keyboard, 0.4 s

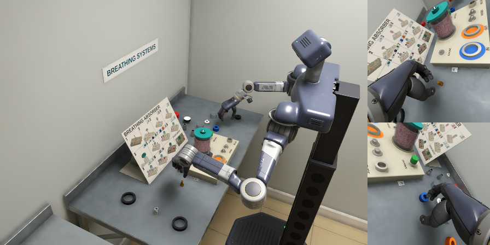R 305 1020 1577, -2 100 0, -97 -2 -24, 51, tips 15 14 124, 23 79 125, 6 80 125, -10 40 66, -22 39 60. L 31 1000 1054, 0 100 0, 24 0 -97, 20, tips 15 -30 124, 24 -64 125, 6 -64 125, -10 -40 66, -21 -39 59. Base. Camera 1928, 2 56 83, 100 -3 0

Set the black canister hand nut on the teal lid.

R> d56 f17 w74 L> x1
